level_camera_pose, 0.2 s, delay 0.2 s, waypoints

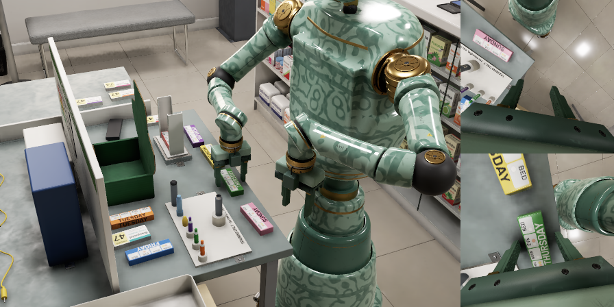R 7 1007 1391, 0 100 0, 94 0 34, 70. L 168 861 1082, 1 100 0, 75 0 -66, 54. Base. Camera 1023, 0 55 84, 100 -1 0
R502752598500600500594500534070 L542715520501600500575500434054 B500500500

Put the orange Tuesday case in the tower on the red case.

R502752598499600500594501533030 L542715520501600500575499434054
